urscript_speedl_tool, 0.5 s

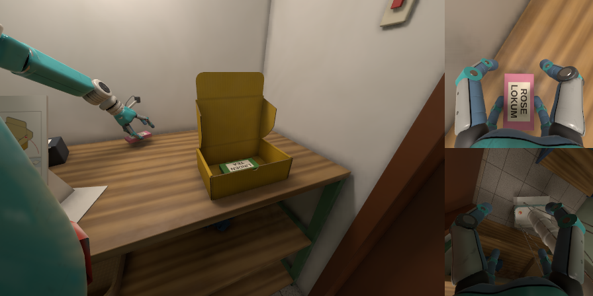R 314 161 -125, -3 99 -12, -100 -3 -2, 109, tips 0 -61 123, 61 0 123, 0 61 123, -62 0 123. L -371 243 651, 36 83 43, 92 -40 0, 83, tips 0 52 123, 51 0 123, 0 -45 123, -45 0 123. Base. Head 43 27. Camera 1156, 0 46 89, 100 0 0

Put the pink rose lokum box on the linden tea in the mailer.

speedl(in_tool([0.000, 0.000, 0.000, 0.00, 0.00, 0.00]), a=5) # right
rq_move(34) # right
set_thumb([0.000, 0.000, 0.000]) # right
set_index([0.000, 0.000, 0.000]) # right
set_middle([0.000, 0.000, 0.000]) # right
set_ring([0.000, 0.000, 0.000]) # right
speedl(in_tool([0.007, 0.009, -0.050, 0.00, 0.00, 0.00]), a=5) # left
rq_move(116) # left
set_thumb([0.000, 0.000, 0.000]) # left
set_index([0.000, 0.000, 0.000]) # left
set_middle([0.000, 0.000, 0.000]) # left
set_ring([0.000, 0.000, 0.000]) # left
set_base([0.000, 0.000, 0.000])
set_head([0.00, 0.00])
